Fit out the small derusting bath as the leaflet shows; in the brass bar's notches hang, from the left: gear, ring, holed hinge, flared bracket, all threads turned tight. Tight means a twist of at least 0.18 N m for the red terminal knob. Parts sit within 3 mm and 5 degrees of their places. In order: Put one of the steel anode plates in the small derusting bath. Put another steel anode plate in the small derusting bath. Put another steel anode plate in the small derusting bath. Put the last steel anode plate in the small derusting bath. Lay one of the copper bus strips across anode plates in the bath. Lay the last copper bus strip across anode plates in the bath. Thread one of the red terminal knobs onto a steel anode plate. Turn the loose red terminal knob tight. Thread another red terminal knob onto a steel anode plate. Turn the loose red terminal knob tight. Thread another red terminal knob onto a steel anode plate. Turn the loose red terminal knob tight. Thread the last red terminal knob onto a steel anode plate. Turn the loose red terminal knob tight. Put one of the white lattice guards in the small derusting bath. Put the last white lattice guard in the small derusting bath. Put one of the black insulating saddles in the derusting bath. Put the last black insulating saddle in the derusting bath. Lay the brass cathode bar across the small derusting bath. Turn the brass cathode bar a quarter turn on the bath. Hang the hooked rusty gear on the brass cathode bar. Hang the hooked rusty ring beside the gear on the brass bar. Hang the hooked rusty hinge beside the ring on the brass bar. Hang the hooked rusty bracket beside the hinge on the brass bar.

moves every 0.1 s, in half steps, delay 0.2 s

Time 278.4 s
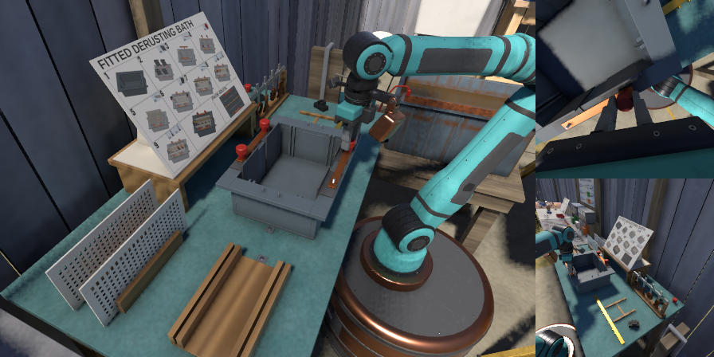C540 R556620428500600500572500570027

R501498498500654500500
R500498498500654500500
R500498498500654500500
R500498498500654500500
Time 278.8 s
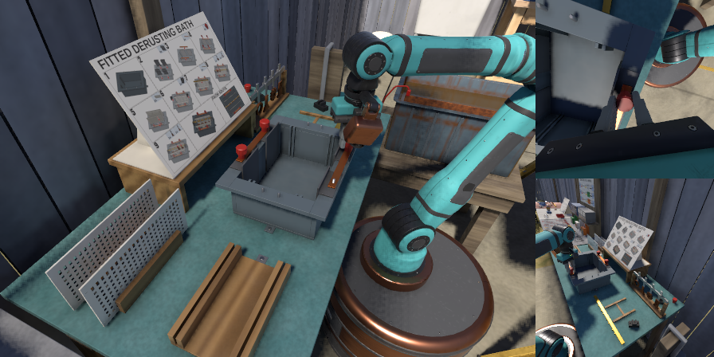C540 R556620428500600500600500501027

R499498498500654500500
R500498500500654500500
R500498500500654500500
R500498500500654500500
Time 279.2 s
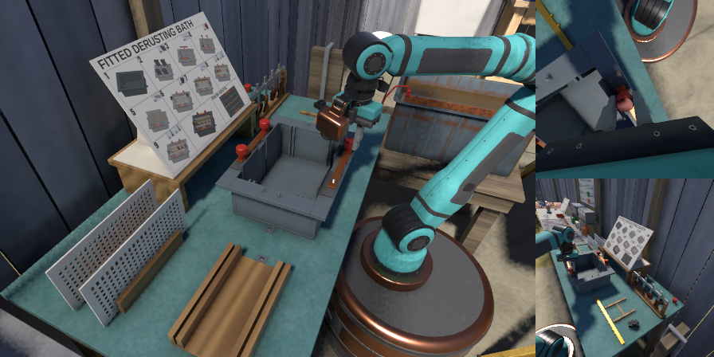C540 R556620428500600500570500428027

R500498500500654500500
R500498500500654500500
R500498500500654500500
R500498500500654500500
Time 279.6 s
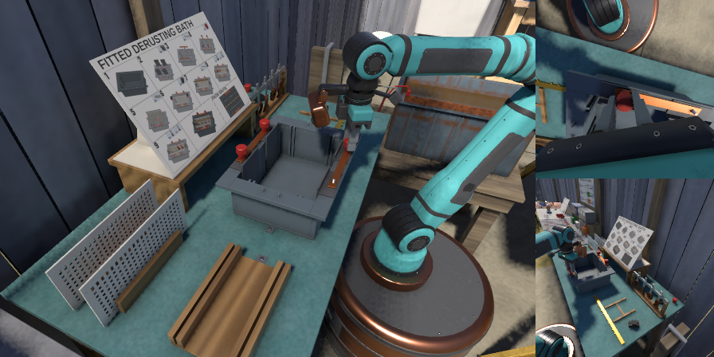C540 R556620428500600500497500400027

R500498500500656500500
R500498500500656500500
R500498500500654500500
R500498500500654500500
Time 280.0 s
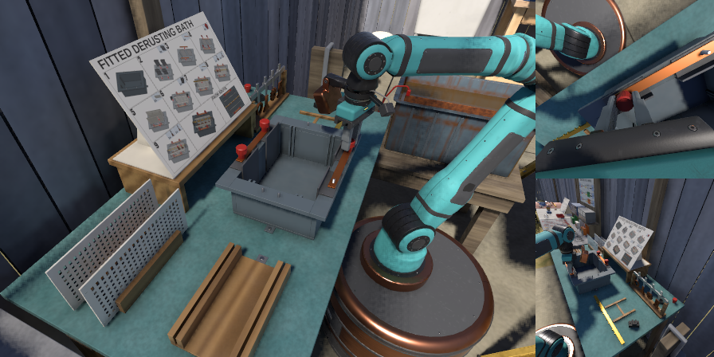C540 R556620428500600500426500433027

R500498500500654500500
R500498500500654500500
R500498500500654500500
R500498500500654500500
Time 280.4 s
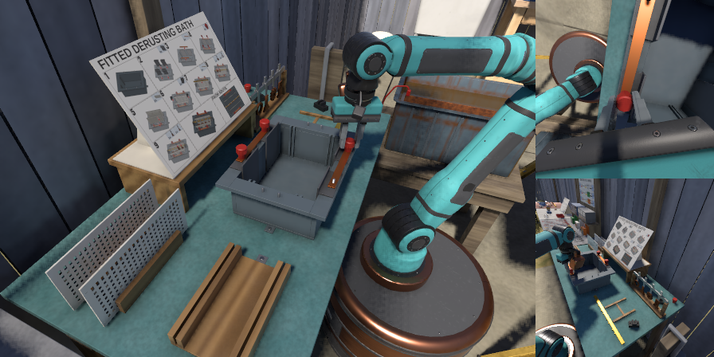C540 R556620428500600500400500508027

R500498500500648500500
R500498500500610500500
R502498501500566500500
hold
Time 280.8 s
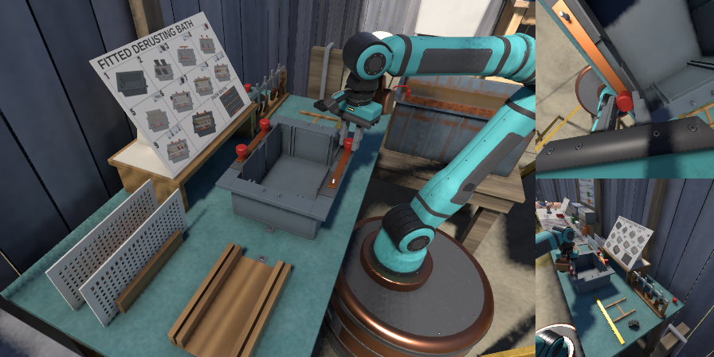C540 R556621428500600500436500577027

hold
hold
hold
R502498501500500500510
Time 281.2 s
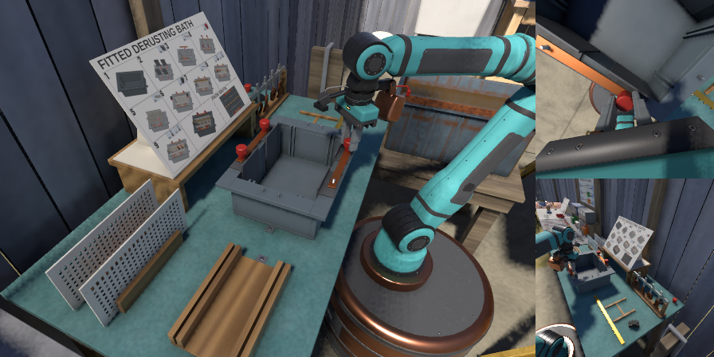C540 R556621428500600500461500592027

hold
hold
R501498498
R501498498500492500500
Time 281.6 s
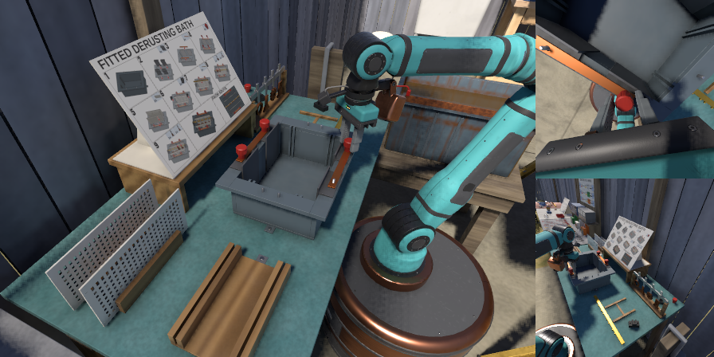C540 R556620428500600500461500592037

R501498498500456500500
R501498498500414500500
R501498498500378500500
R501498498500360500500
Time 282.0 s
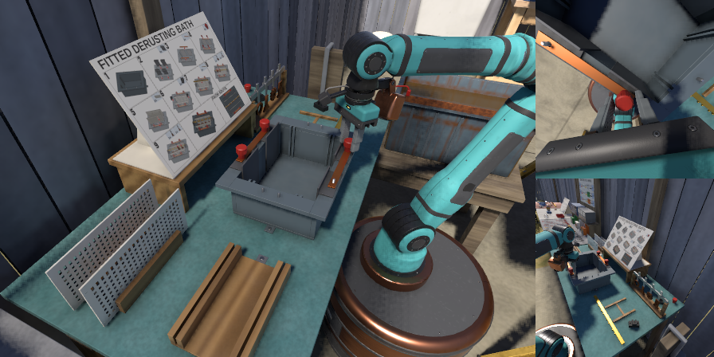C540 R556620428500600500452500588037

R500500500500354500500
R500500500501350502500
R499500498501350502500
R501498498501350502500
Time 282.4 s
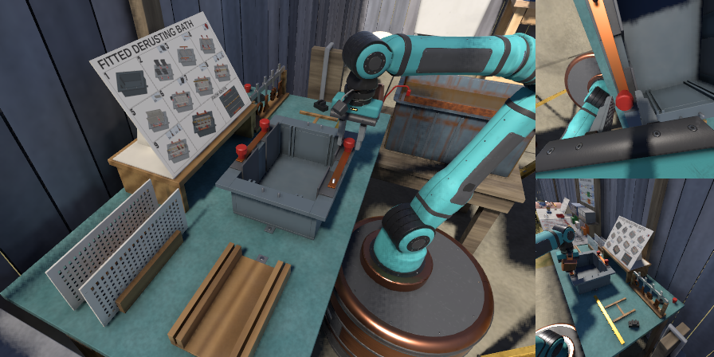C540 R556620428500600499407500536037

R502498498500350500500
R502498498500350500500
R500498500500350500500
R500500500500350500500
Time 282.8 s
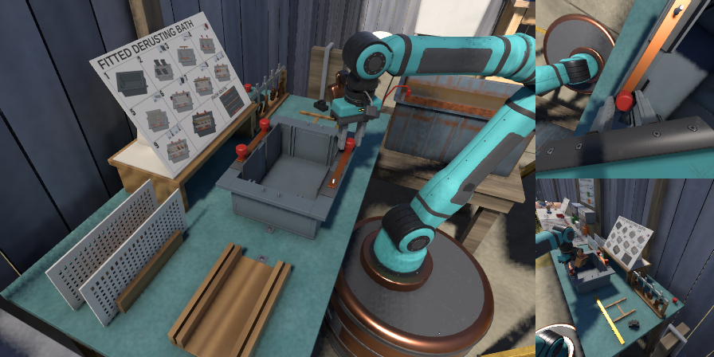C540 R556620428500600500409500459037

R500500500502350501500
R502500499501352502500
R501498497500352500500
R501498498500352500500
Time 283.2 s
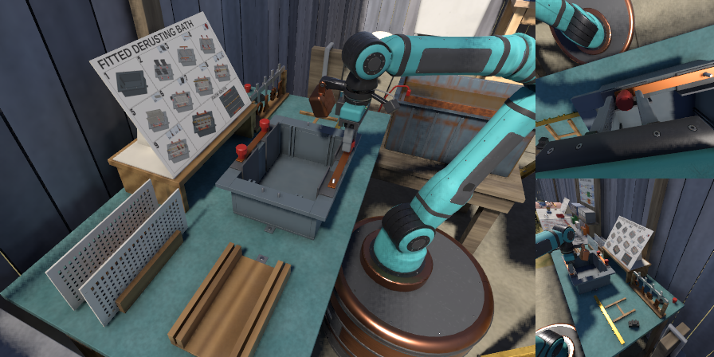C540 R556620428500600500464500407037

R500498498500350500500
R500498500498350500500
R500498500498350499500
R500498500500350500500
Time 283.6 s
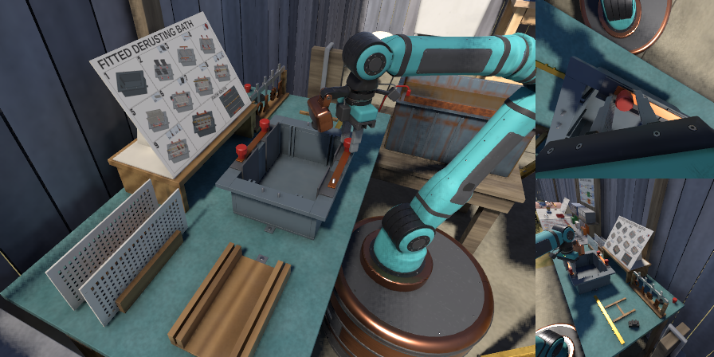C540 R556620428500600500540500408037

R501500498500350500500
R502500499500350500500
R502500499500350500500
R500498500500350500500
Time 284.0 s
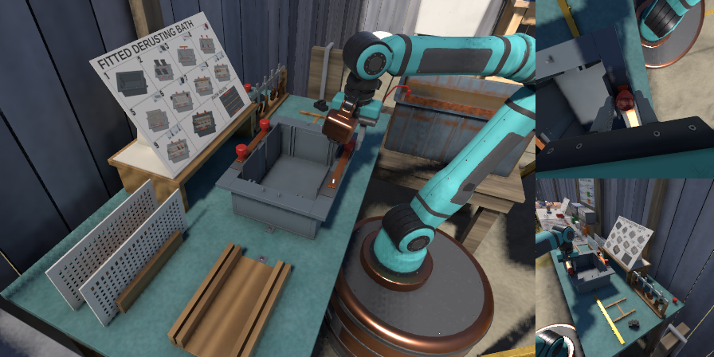C540 R556620428500600500593500463037

R500498500500350500500
R500498498500356500500
R501498498501378498500
R501498498501406498500
